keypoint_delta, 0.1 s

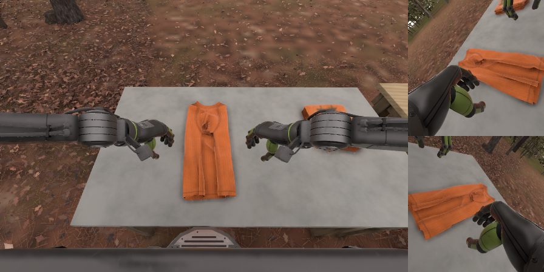R 167 475 275, -6 100 -6, -56 1 83, 40, tips 15 19 124, 21 75 125, 4 74 125, -13 75 122, -27 77 109. L -130 475 283, 5 100 -4, -56 -1 -83, 40, tips 15 -20 124, 21 -74 125, 4 -74 125, -13 -75 122, -28 -77 110. Base. Head 0 55. Camera 647, 0 82 57, 100 0 0

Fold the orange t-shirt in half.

R491512490500499496498499505t500500500i500500500m500500500r500500500l500500500 L509512489500500495502500504t501501500i500500500m500500500r500500500l500499500
